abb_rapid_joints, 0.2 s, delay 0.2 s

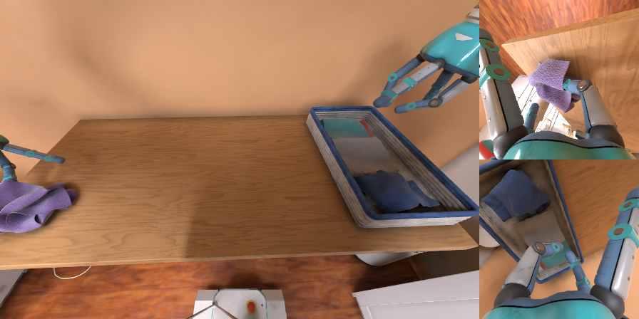R joints 46 65 -51 102 87 -76 16, 442 -301 178, 0 25 -97, 90 42 11, 10, tips 0 -1 120, 98 0 106, 0 23 123, -98 0 106. L joints 59 64 -105 59 -50 73 22, 355 488 49, -43 -28 -86, 72 46 -52, 59, tips 0 10 123, 98 0 107, 0 -62 123, -99 0 106. Torso joints 630. Base. Head 0 48. Camera 155 0 353, 67 0 -74, 0 -100 0
T_ROB_R: MoveAbsJ [46.0,64.8,-51.4,101.7,86.6,-76.4,15.6], vmax, fine, tool0;
T_ROB_R: g_MoveTo 10.1;
T_ROB_R: Set_thumb [0.0,-0.6,119.7];
T_ROB_R: Set_index [98.4,0.0,106.5];
T_ROB_R: Set_middle [0.0,22.8,123.4];
T_ROB_R: Set_ring [-98.3,0.0,106.2];
T_ROB_L: MoveAbsJ [59.3,63.8,-105.3,58.8,-49.8,72.9,22.3], vmax, fine, tool0;
T_ROB_L: g_MoveTo 59.3;
T_ROB_L: Set_thumb [0.0,10.2,123.0];
T_ROB_L: Set_index [98.3,0.0,106.6];
T_ROB_L: Set_middle [0.0,-62.5,123.5];
T_ROB_L: Set_ring [-98.9,0.0,105.9];
Set_torso [630.3];
Set_base [0.0,0.0,0.0];
Set_head [0.0,48.0];

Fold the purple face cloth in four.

T_ROB_R: Set_thumb [0.0,-0.4,119.6];
T_ROB_R: Set_index [100.0,0.0,104.7];
T_ROB_R: Set_middle [0.0,23.1,123.4];
T_ROB_R: Set_ring [-98.3,0.0,105.8];
T_ROB_L: MoveAbsJ [58.6,63.9,-104.8,55.5,-49.3,74.8,19.4], vmax, fine, tool0;
T_ROB_L: g_MoveTo 59.4;
T_ROB_L: Set_thumb [0.0,10.2,122.7];
T_ROB_L: Set_index [98.7,0.0,106.5];
T_ROB_L: Set_middle [0.0,-62.7,123.4];
T_ROB_L: Set_ring [-99.3,0.0,105.6];
Set_base [-0.1,0.0,0.0];
Set_head [0.1,48.0];
